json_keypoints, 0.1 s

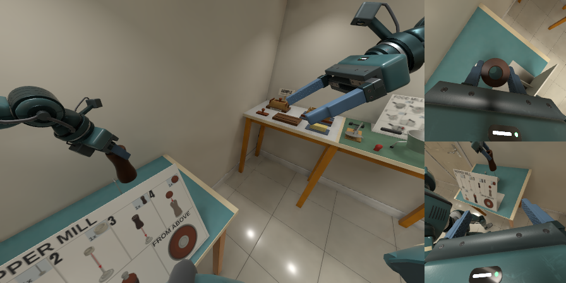R 362 -242 475, 22 76 -61, 94 -33 -7, 110. L 506 220 298, 40 -22 -89, -48 -88 0, 51. Base. Camera 117 -15 579, 82 -13 -56, -16 -99 0
{"right": {"points": [336.2, -332.8, 548.4, 301.2, -220.4, 479.4, 423.8, -262.7, 470.7]}, "left": {"points": [457.8, 246.0, 404.3, 489.2, 188.8, 297.6, 523.0, 250.7, 297.6]}, "base": [0.0, 0.0, 0.000]}

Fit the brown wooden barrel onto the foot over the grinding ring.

{"right": {"points": [336.1, -332.2, 548.6, 301.2, -219.8, 479.5, 423.8, -262.2, 470.8]}, "left": {"points": [427.7, 268.7, 416.3, 465.4, 218.4, 309.6, 490.4, 274.2, 309.6]}, "base": [-0.2, 0.1, 0.000]}
